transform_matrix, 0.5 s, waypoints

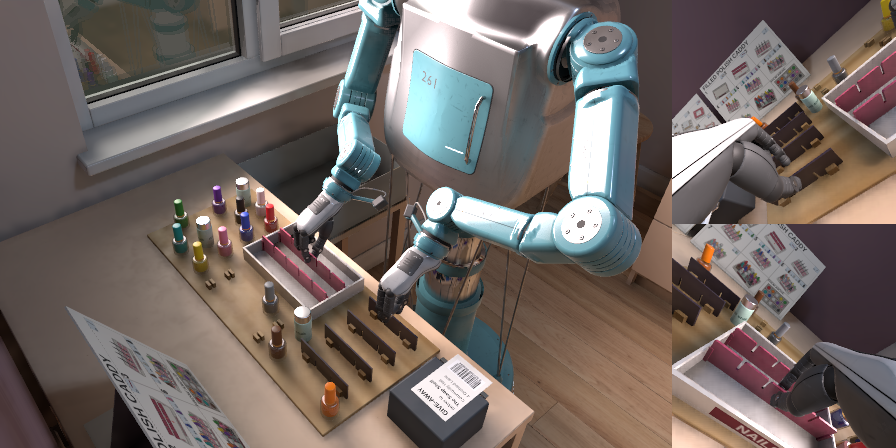R 391 -77 46, 12 1 -99, 99 -9 12, 0, tips 15 40 125, 16 55 126, 7 45 63. L 374 152 60, 9 0 -100, -99 -11 -9, 9, tips 15 -30 125, 15 -65 125, 6 -43 74. Base. Camera 947 677 922, -49 -59 -64, -78 63 1
right matrix: 0.090 0.988 0.124 0.391 0.996 -0.092 0.009 -0.077 0.020 0.123 -0.992 0.046; gripper: 0.000; thumb: 0.015 0.040 0.125; index: 0.016 0.055 0.126; middle: 0.007 0.045 0.063
left matrix: 0.113 -0.989 0.091 0.374 -0.994 -0.114 0.004 0.152 0.007 -0.090 -0.996 0.060; gripper: 0.009; thumb: 0.015 -0.030 0.125; index: 0.015 -0.065 0.125; middle: 0.006 -0.043 0.074
base: 0.000 0.000 0.000

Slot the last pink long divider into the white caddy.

right matrix: 0.091 0.988 0.128 0.391 0.996 -0.092 0.008 -0.077 0.020 0.127 -0.992 0.051; gripper: 0.005; thumb: 0.015 0.031 0.125; index: 0.015 0.063 0.126; middle: 0.007 0.045 0.065
left matrix: 0.114 -0.990 0.084 0.374 -0.994 -0.113 0.009 0.153 0.000 -0.085 -0.996 0.040; gripper: 0.000; thumb: 0.015 -0.039 0.125; index: 0.016 -0.057 0.125; middle: 0.007 -0.044 0.074
